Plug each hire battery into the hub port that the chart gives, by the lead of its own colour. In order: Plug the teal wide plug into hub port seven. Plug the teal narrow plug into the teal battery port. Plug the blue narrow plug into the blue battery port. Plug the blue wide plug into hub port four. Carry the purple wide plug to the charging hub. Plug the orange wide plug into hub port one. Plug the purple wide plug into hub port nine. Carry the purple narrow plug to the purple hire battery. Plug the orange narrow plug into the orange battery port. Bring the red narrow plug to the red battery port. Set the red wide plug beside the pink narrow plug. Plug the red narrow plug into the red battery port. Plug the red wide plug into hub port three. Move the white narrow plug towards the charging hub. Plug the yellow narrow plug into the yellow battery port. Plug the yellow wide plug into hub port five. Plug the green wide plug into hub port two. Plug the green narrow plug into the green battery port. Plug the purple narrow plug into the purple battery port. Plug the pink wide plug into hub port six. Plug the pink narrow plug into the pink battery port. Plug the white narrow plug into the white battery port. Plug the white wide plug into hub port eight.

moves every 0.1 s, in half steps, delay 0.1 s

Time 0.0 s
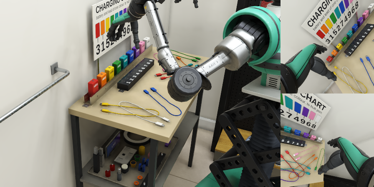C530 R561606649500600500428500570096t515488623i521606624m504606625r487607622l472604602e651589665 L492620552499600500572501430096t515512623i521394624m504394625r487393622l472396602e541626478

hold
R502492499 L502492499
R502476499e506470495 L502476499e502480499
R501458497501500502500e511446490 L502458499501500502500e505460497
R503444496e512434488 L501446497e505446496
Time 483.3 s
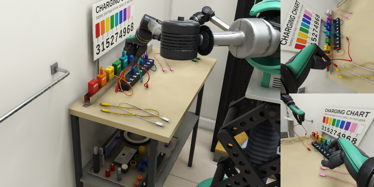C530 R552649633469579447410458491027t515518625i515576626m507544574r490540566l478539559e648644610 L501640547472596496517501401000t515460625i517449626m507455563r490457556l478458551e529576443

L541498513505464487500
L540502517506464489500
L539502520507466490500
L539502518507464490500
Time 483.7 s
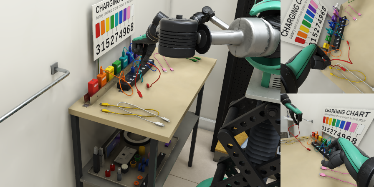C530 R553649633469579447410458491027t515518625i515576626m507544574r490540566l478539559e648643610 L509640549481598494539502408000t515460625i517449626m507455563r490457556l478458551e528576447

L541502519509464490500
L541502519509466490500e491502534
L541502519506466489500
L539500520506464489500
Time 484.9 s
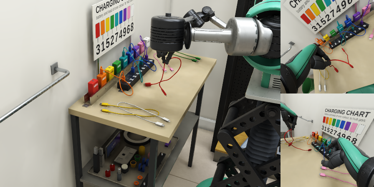C530 R552649633469579447410458491027t515518625i515576626m507544574r490540566l478539559e648644610 L533644563502600507594500465000t515460625i517449626m507455563r490457556l478458551e524583472

L520512522507470497500
L516510517505478498500
L509506511504484498500
L504502505
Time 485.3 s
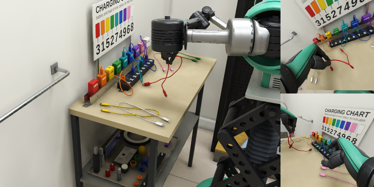C530 R553649633469579447410458491027t515518625i515576626m507544574r490540566l478539559e648644610 L537646568502599513599500486000t514460625i517449626m507455563r490457556l478458551e525587482

hold
hold
hold
hold
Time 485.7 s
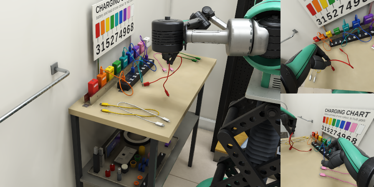C530 R553649633469579447410458491027t515518625i515576626m507544574r490540566l478539559e648644610 L537647569502599514599499490000t514460625i517449626m507455563r490457556l478458551e525588483

hold
hold
hold
hold
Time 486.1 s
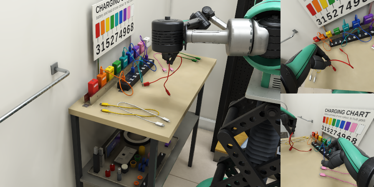C530 R553649633469579447410458491027t515518625i515576626m507544574r490540566l478539559e648644610 L537647569502599514599499490000t514460625i517449626m507455563r490457556l478458551e525588483

hold
hold
hold
hold
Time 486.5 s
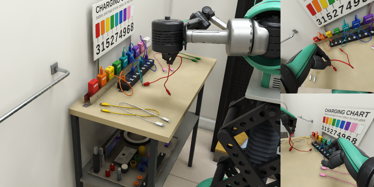C530 R553649633469579447410458491027t515518625i515576626m507544574r490540566l478539559e648644610 L537647569502599514599499490000t514460625i517449626m507455563r490457556l478458551e525588483

hold
L502502505
L503504512
L506504519
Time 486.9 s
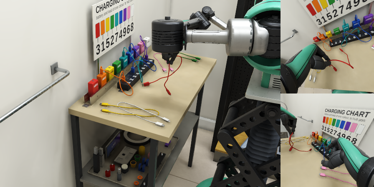C530 R553649633469579447410458491027t515518625i515576626m507544574r490540566l478539559e648644610 L537647569502599514599499490000t514460625i517449626m507455563r490457556l478458551e525588483

L508506523e506498524
L504512518
L500518509
L495524498
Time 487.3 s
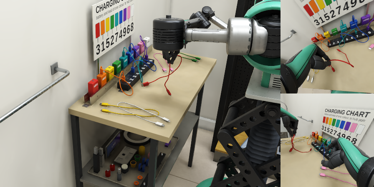C530 R553649633469579447410458491027t515518625i515576626m507544574r490540566l478539559e648643610 L538648573502599514599499490000t514460625i517449626m507455563r490457556l478458551e526588488

L491524491
L489526485
L486528484502502499500
L485528480500504500500
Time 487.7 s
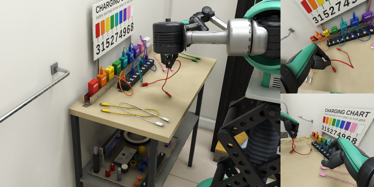C530 R552649633469579447410458491027t515518625i515576626m507544574r490540566l478539559e648643610 L537654572502599514599499490000t514460625i517449626m507455563r490457556l478458551e526591486

L479528477500504500500
L478528475500506500500
L478528475500506500500e495500469
L478528475500506500500
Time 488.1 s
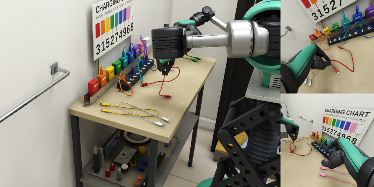C530 R553649633469579447410458491027t515518625i515576626m507544574r490540566l478539559e648643610 L532660567503599514599499486000t514460625i517449626m507455563r490457556l478458551e525593480

L479528477501506502500
L479530477500506500500
L479530477500508500500
L477530477500508500500
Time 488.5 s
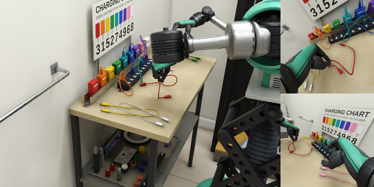C530 R553649633469579447410458491027t515518625i515576626m507544574r490540566l478539559e648644610 L528666562503599514598500482000t514460625i517449626m507455563r490457556l478458551e525594474

L479530477500508500500
L479530477500508500500
L480530478500508500500e500500476
L480530480500508500500
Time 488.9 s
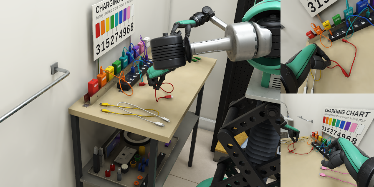C530 R553649633469579447410458491027t515518625i515576626m507544574r490540566l478539559e648644610 L523673557504599513597499476000t514460625i517449626m507455563r490457556l478458551e525596467

L484528483500508500500
L487528486500508500500
L490526487500508500500
L491522489500508500500
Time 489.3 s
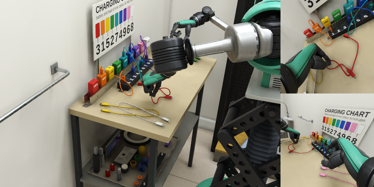C530 R553649633469579447410458491027t515518625i515576626m507544574r490540566l478539559e648644610 L520679554505599513595499470000t514460625i517449626m507455563r490457556l478458551e525596464

L493514494
L497508497
hold
hold
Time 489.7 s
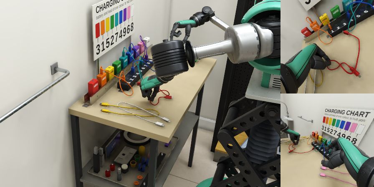C530 R552649633469579447410458491027t515518625i515576626m507544574r490540566l478539559e648644610 L518683552505599513594499466000t514460625i517449626m507455563r490457556l478458551e526598462

hold
hold
L502498495500494500500
L501496487500488500500
L501494478498478501500e499498498
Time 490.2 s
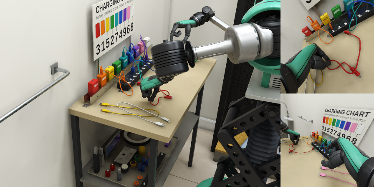C530 R553649633469579447410458491027t515518625i515576626m507544574r490540566l478539559e648644610 L518683552505599513595499468000t514460625i517449626m507455563r490457556l478458551e526598462

L500494471496472502500
L500494470495470502500
L502496469496470500500
L504498470496472500500
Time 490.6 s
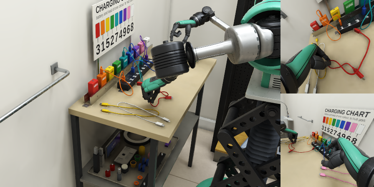C530 R553649633469579447410458491027t515518625i515576626m507544574r490540566l478539559e648644610 L518681546501599511599500488000t514460625i517449626m507455563r490457556l478458551e526598461

L507500471496474500500
L508502473496476500500
L508502473496480500500e501502502
L506502478496484500500
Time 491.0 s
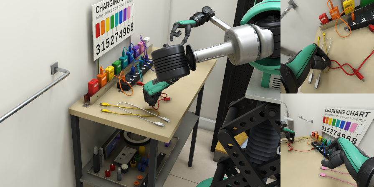C530 R553649633469579447410458491027t515518625i515576626m507544574r490540566l478539559e648644610 L520682539500600509600499507000t514460625i517449626m507455563r490457556l478458551e526600460

L502500486498488501500
hold
hold
hold
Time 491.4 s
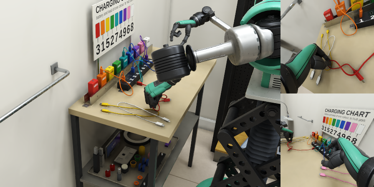C530 R553649633469579447410458491027t515518625i515576626m507544574r490540566l478539559e648644610 L520682537499600508599500514000t514460625i517449626m507455563r490457556l478458551e527601460

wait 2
Lt502484494i503515494m500500501l500500501
Lt501499498i500500499m500501505r500502504
Lt500515499i498482500m500502510r500504506l500501504
Lt499521500i496476500m500500508r500502505l501502505
Lt500521500i497477500m500500506
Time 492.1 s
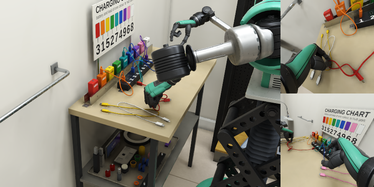C530 R553649633469579447410458491027t515518625i515576626m507544574r490540566l478539559e648644610 L520682537499600508599500514000t515463624i517446625m507456568r490459560l478459553e527601461

Lt500511500i499489500r500500502
Lt500503500i500498500r500500502l500500502
Lr500500502
Lr500500502l500500502
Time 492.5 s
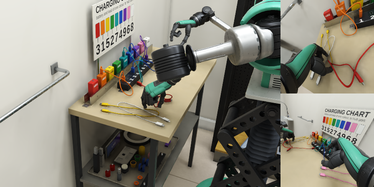C530 R553649633469579447410458491027t515518625i515576626m507544574r490540566l478539559e648644610 L520682537499600508599500514027t515482624i515424626m507456574r490460563l479460557e527601461

Lr500500502
hold
Ll500501501
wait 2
L501492497
L501482497l501500500
L499472498
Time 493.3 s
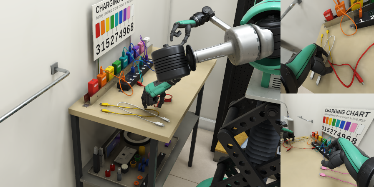C530 R553649633469579447410458491027t515518625i515576626m507544574r490540566l478539559e648644610 L520681537499600508599500514026t515482625i515425626m507456574r490460566l478461560e527600460

L499466498
L498460496499506498500
L497454497497514499500e496468482
L497450497496524500500e497462479
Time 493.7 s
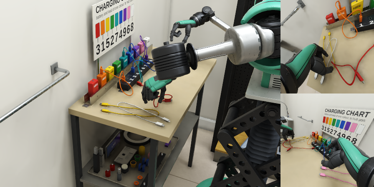C530 R553649633469579447410458491027t515518625i515576626m507544574r490540566l478539559e648644610 L520675536500600508599499513026t515482625i515425626m507456574r490460566l479461560e526597458

L494450496494530501500e500460471
L493448499494534501500
L493448499494534501500
L497460497494528501500
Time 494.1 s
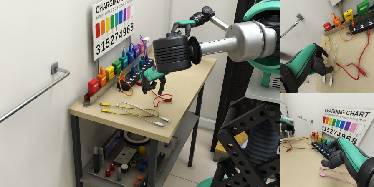C530 R552649633469579447410458491027t515518625i515576626m507544574r490540566l478539559e648643610 L519664535500600504600500492026t515482625i515425626m507456574r490460566l479461560e526589452

L497470499496520502500
L498484501498512501500
hold
hold
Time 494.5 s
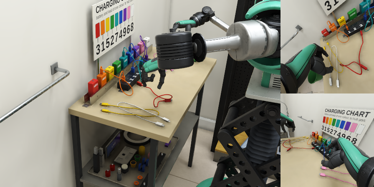C530 R553649633469579447410458491027t515518625i515576626m507544574r490540566l478539559e648643610 L518657535500600500597500476026t515482625i515425626m507456574r490460566l479461560e527585448

hold
hold
Le501510497
Le506536489
Le512558484
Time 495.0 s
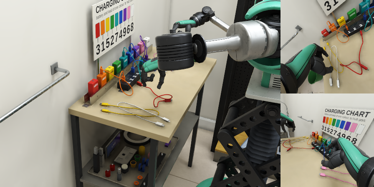C530 R553649633469579447410458491027t515518625i515576626m507544574r490540566l478539559e648643610 L518657535500600500597500476026t515482625i515425626m507456574r490460566l479461560e527586448

L502500499e515564485
Le518562486
Le519562489
Le523560492
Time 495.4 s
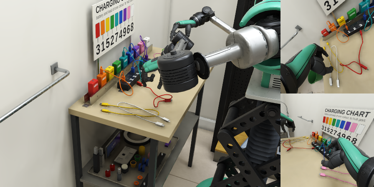C530 R553649633469579447410458491027t515518625i515576626m507544574r490540566l478539559e648644610 L518657535500600500597500476026t515482625i515425626m507456574r490460566l479461560e530598445

L501500502e525562493
Le527560497
Le529560500
L500500500500500500500e533562501
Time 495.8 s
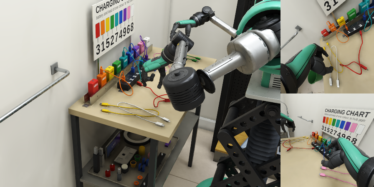C530 R553649633469579447410458491027t515518625i515576626m507544574r490540566l478539559e648643610 L518657535500600500597500476026t515482625i515425626m507456574r490460566l479461560e535611443

Le537562504
Le541562508
Le542562512
Le546560515
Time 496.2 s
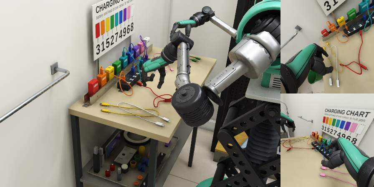C530 R553649633469579447410458491027t515518625i515576626m507544574r490540566l478539559e648643610 L518657535500600500597500476026t515482625i515425626m507456574r490460566l479461560e543624444

Le550560519
L501498502e554558524
Le559556529
R499500498t500504500i500496500 L499498498503500501500t500496500i500505500e555548526
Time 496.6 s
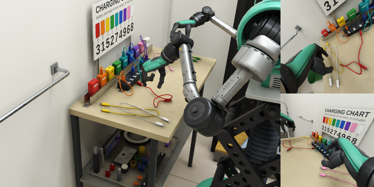C530 R553649633469579447410458491027t515518625i515576626m507544574r490540566l478539559e648643610 L518657535500600500597500476026t515482625i515425626m507456574r490460566l479461560e553637448

R498502490506500499500t500506500i500494500 L494500492504504500500t500494500i500506500e538526501
R497504479513498499500i500494500 L487498481507510501500t500494500i500506500
R495504463521496497500t500505500i500495500 L479492468514516502500t500495500i500504500
R492510451527496497500t500503499i500496499 L474492455521522502500t500495499i500506499
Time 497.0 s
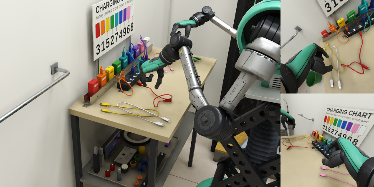C530 R552650631470582452410459487019t515523625i515570626m507544574r490540566l478539559e649644609 L516657533500600504596501471018t515476625i515431626m507456574r490460566l479461560e561642449

R489510441534496498500t501509498i501490498m500500498r500500498l501500499 L470490448523526503500t500498500i500501500
R490512439536494497500t500502499i500497499m499500500r500501500l501500500 L467488445525528502500
R489514439536494497500t501506499i501494499m500500499r500500499l500500499 L465488445525530502500
R483514442537494499500t499497501i499505501m500500501r500500501l500500501 L465490445525530502500
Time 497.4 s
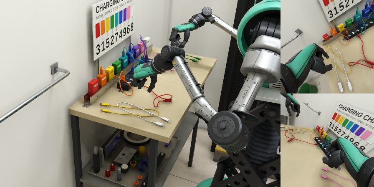C530 R550653619473592472409466475009t515529623i516563624m506544573r490540565l479539559e653645606 L510655522501598521588509454014t515474625i515433626m507456574r490460566l479461560e566635429

R478514444536494502500 L466490447525528502500
R471512449534492503500 L466490447527528501500
R466514454535490504500 L463490446527528501500e518460461
R463514455536490506500t500499500 L461488447528528503500e517488484
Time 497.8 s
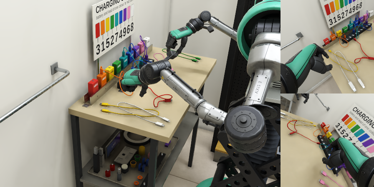C530 R546656610474596493411473464013t515527624i515567625m506544574r490540566l479539560e654645605 L503653513505594535578518440014t515474625i515433626m507456574r490460566l479461560e571622414

R461514456536492506500 L463488446526528504500e512512503
R461512456536490506500 L464490448525528502500
R457512458534490509500 L467490451525528502500
R454516461533490510500 L470490456523526503500
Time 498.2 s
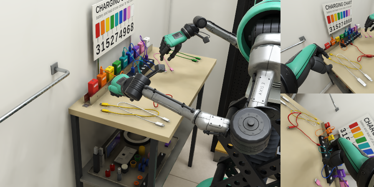C530 R536659600469593519416482450014t515526624i515567625m506544574r490540566l479539560e649646605 L494650500513585552563534430014t515474625i515433626m507456574r490460566l479461560e574623413

R447516464533488510500 L477492468516520502500
R442516469533486511500e460510483 L486494482510514502500
R439516470532486514500 L494498492
R440516472531486515500 L499500498502502499500
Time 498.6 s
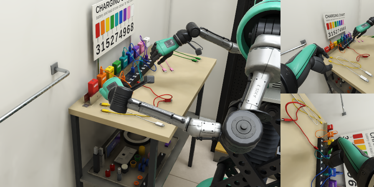C530 R526662595461585535421489440014t515526624i515567625m506544574r490540566l479539560e641648602 L490648495518579558554542427014t515474625i515433626m507456574r490460566l479461560e570627418

R440516472531486515500
R443520475530488513500
R452526480525488511500
R465534485520490511500
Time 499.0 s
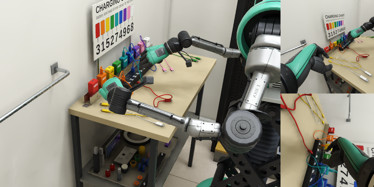C530 R511666589448570550428497430014t515526624i515567625m506544574r490540566l479539560e632649599 L490648495519579559553542427014t515474625i515433626m507456574r490460566l479461560e570627419

R482542493512494508500
R495544498507496506500
R500534500503498503500
R500522500503498501500
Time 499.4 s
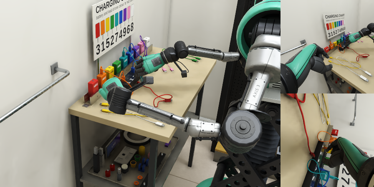C530 R507673587443563553432500427014t515526624i515567625m506544574r490540566l479539560e631650597 L490648495519579559553542427014t515474625i515433626m507456574r490460566l479461560e570627419

R500510500
hold
hold
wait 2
R509508511
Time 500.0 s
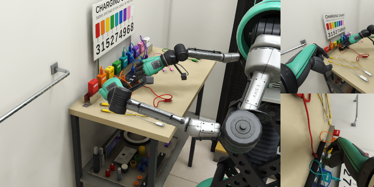C530 R507676587442562553432500426014t515526624i515567625m506544574r490540566l479539560e632650597 L490648495519579559553542427014t515474625i515433626m507456574r490460566l479461560e570627419

R516518521
R521524528500502500500
R520522526
R514520516
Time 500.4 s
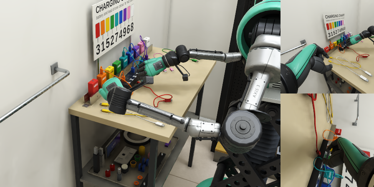C530 R510679591443562554432500427014t515526624i515567625m506544574r490540566l479539560e635649599 L490648495519579559553542427014t515474625i515433626m507456574r490460566l479461560e570627419

R505516507
R501512502
R503508501
R506504504
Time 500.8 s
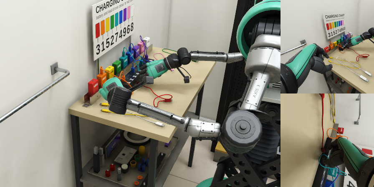C530 R512682593443562554432500427014t515526624i515567625m506544574r490540566l479539560e637649600 L490648495519579559553542427014t515474625i515433626m507456574r490460566l479461560e570627419

R509500509
R509498511
R509500511
R509502509i500499500
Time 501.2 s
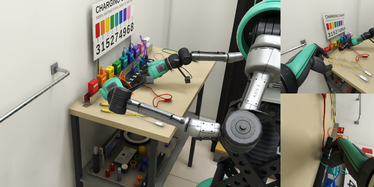C530 R513683595443562554432500427015t515526624i515568625m506544574r490540566l479539560e638649601 L490648495519579559553542427014t515474625i515433626m507456574r490460566l479461560e570627419

R509504509
R509506509
R509508509
R505500507500500500500
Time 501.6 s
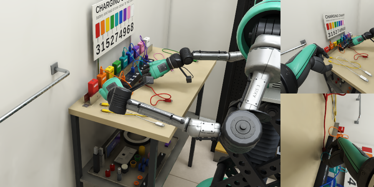C530 R515683597442562554432500427015t515526624i514568626m506544574r490540566l479539560e640648602 L490648494519579559553542427014t515474625i515433626m507456574r490460566l479461560e570627419

R502490504i501497499
R492478492i501496499
R481466482
R478466475i500500501
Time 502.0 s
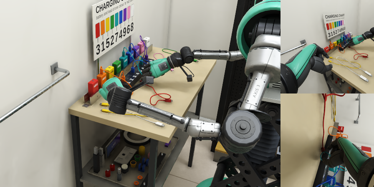C530 R515681597443562554432500427014t515526624i515567625m506544574r490540566l479539560e640648603 L490648495519579559553542427014t515474625i515433626m507456574r490460566l479461560e570627419

R481474476
R487484486
hold
hold
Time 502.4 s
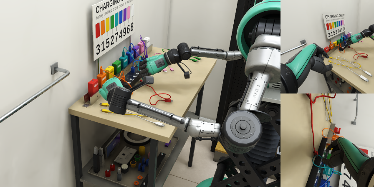C530 R511676592443562554432500427014t515526624i515567626m506544574r490540566l479539560e636648601 L490648494519579559553542427014t515474625i515433626m507456574r490460566l479461560e570627419

hold
hold
hold
R500506500505502496500t500502500i499499499e496504486
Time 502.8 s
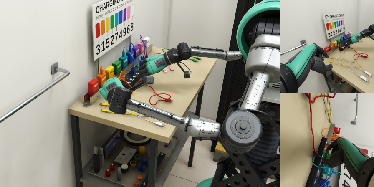C530 R511676593443562554432500427014t515526624i515567626m506544574r490540566l479539560e636648601 L490648495519579559553542427014t515474625i515433626m507456574r490460566l479461560e570627419

R501514502511504491500
R503524503517506484500
R503530503522506480500
R503528501519506483500
